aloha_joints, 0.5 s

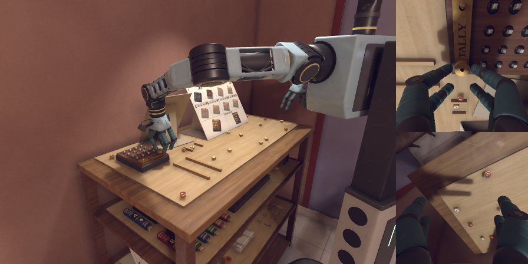R joints 101 55 -109 109 -95 74 144, 487 -227 135, 15 0 -99, 0 100 0, 112, tips 19 -66 131, 19 66 131, -19 66 131, -19 -66 131. L joints 30 92 -49 83 -78 69 14, 388 554 66, 5 -13 -99, 91 42 0, 28, tips 19 22 131, 19 -22 131, -19 -22 131, -19 22 131. Torso joints 788. Base. Camera -429 790 418, 86 -40 -33, -43 -90 0
[0.516, 1.600, -0.857, 1.454, -1.362, 1.201, 0.240, 0.25, 0.019, 0.022, 0.131, 0.019, -0.022, 0.131, -0.019, -0.022, 0.131, -0.019, 0.022, 0.131, 1.762, 0.967, -1.900, 1.903, -1.651, 1.283, 2.517, 1.00, 0.019, -0.066, 0.131, 0.019, 0.066, 0.131, -0.019, 0.066, 0.131, -0.019, -0.066, 0.131, 0.788, 0.000, 0.000, 0.000]

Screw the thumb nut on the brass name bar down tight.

[0.573, 1.651, -0.941, 1.542, -1.495, 1.066, 1.603, 0.25, 0.019, 0.022, 0.131, 0.019, -0.023, 0.131, -0.019, -0.022, 0.131, -0.019, 0.022, 0.131, 1.775, 0.966, -1.909, 1.904, -1.642, 1.283, 2.517, 1.00, 0.019, -0.066, 0.131, 0.019, 0.066, 0.131, -0.019, 0.066, 0.131, -0.019, -0.066, 0.131, 0.786, 0.000, 0.000, 0.000]
